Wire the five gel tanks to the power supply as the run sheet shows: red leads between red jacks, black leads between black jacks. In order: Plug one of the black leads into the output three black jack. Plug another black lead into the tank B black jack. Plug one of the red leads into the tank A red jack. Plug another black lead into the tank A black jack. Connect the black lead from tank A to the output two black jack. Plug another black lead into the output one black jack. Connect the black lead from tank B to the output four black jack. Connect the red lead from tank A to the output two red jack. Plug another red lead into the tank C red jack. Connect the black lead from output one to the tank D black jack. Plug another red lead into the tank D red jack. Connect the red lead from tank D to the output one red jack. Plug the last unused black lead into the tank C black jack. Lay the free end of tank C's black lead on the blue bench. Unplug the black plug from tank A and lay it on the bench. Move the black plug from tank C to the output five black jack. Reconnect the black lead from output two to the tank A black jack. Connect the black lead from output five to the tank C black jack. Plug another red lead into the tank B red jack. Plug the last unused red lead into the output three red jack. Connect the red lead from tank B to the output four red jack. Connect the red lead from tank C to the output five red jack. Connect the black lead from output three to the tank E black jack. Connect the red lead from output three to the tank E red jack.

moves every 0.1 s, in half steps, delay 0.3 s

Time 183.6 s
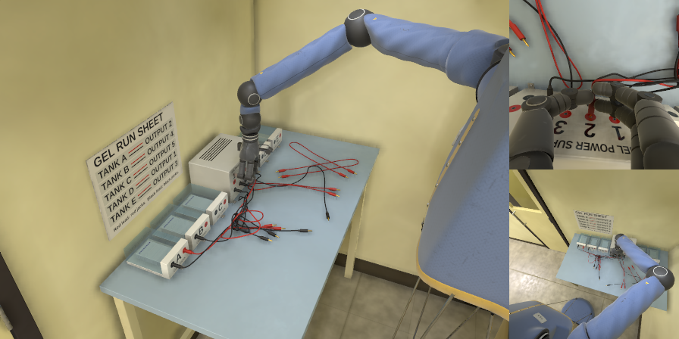C534 R488736583498600501465500406000t500488659i515506660m485511660e585596598

R485496505
R482494507
R482494507
R489496502
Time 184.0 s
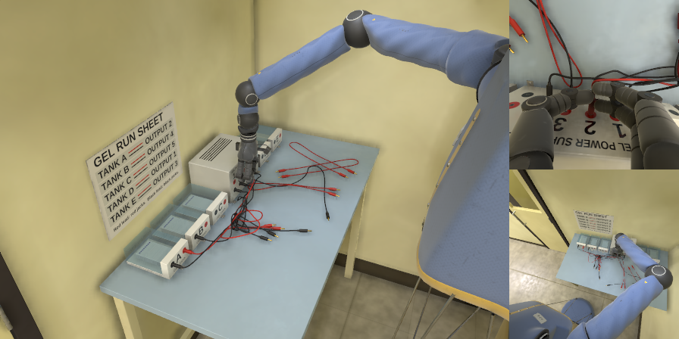C534 R487736584498600501466500406000t500488659i515506660m485511660e583597597

R494494501
R500494498
hold
R500494498
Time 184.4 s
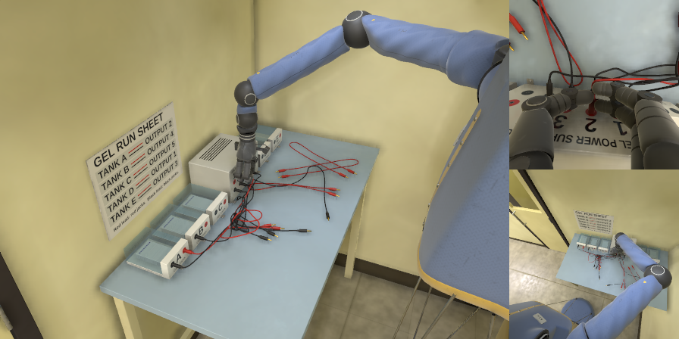C534 R486736584498600501466500406000t500488659i515506660m485511660e582597596

hold
hold
Rm500494497
R500496498t500503497i500500499m500497498
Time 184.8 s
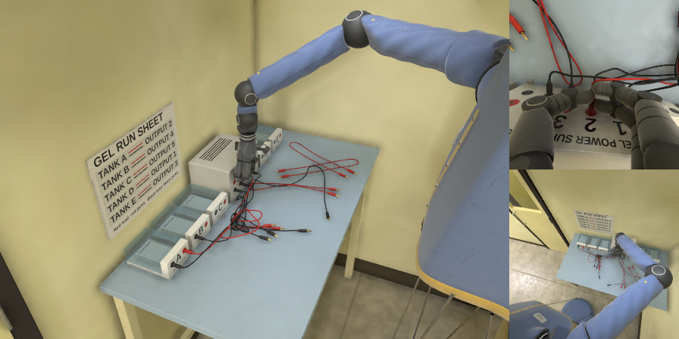C534 R486736584498600501466500406000t500488659i515506660m485511660e583597597

Rt500497499i500507500m500503499
Rt500493499i500511500m500507499
Rt500492500i500511500m500508500
Ri500509500
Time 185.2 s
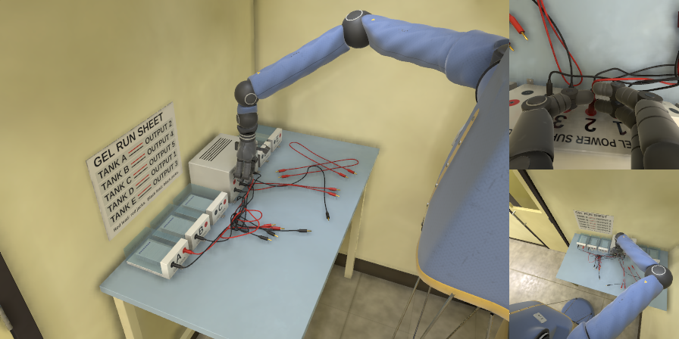C534 R486736584498600501466500406000t500488659i515508660m485511660e583597597

R501496496i500504500
Ri500501500
R501494496i500499500
R507476497
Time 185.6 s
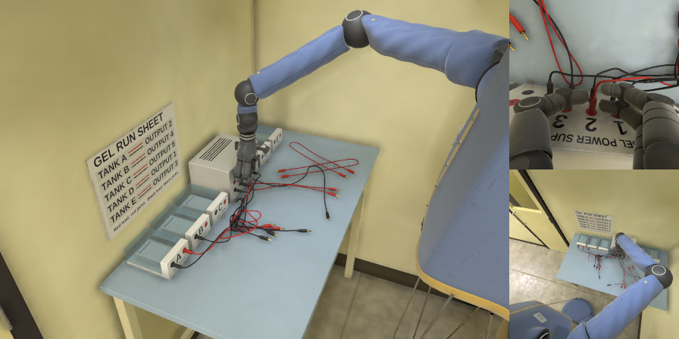C534 R486736585498600501466500406017t500480658i515520660m485519660e583597597

R515454497500498500500m500499500
R544454495500480500500
R573468494498458500500
R578486498496440501500e558472524
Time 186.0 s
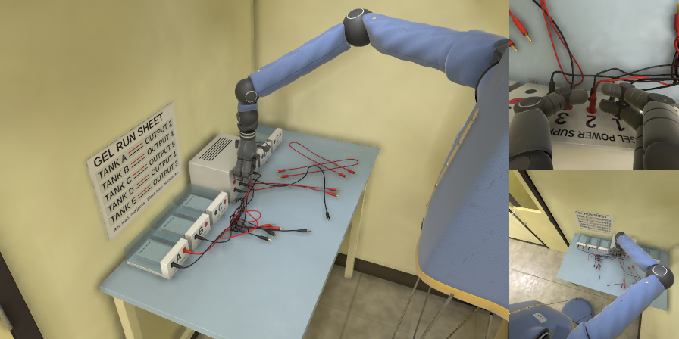C534 R487732585498600501466500406018t500479659i515519660m485519660e584596597

R574502497494426499500
R564510497495422497500
R558512496495424497500
R554508497495424497500
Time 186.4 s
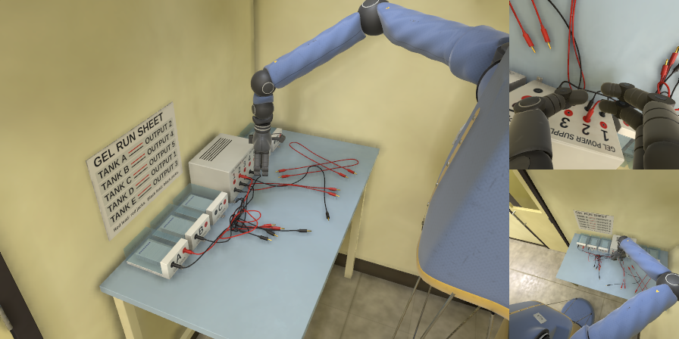C534 R502727584497600498502499400017t500479659i515519660m485519660e596588603

R556508497496422497500e521504506
R554508497496422497500e519508506
R552508496497422495500e513510505
R549506498499424496500e515516505
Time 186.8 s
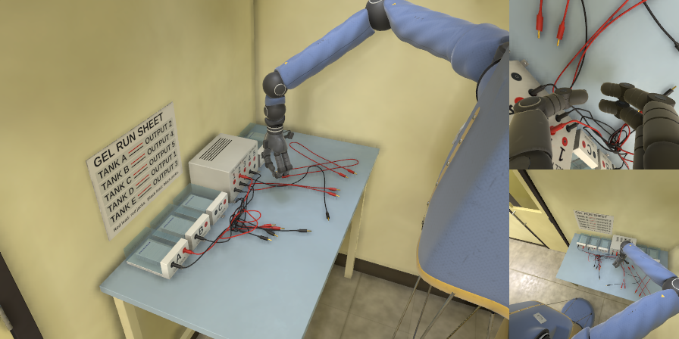C534 R514730584502600494558495419017t500479659i515519660m485519660e603585605

R550508496499424496500e510512502
R550510494499422494500e513520505
R552508494501422494500e517520506
R554508495501424494500e523524507
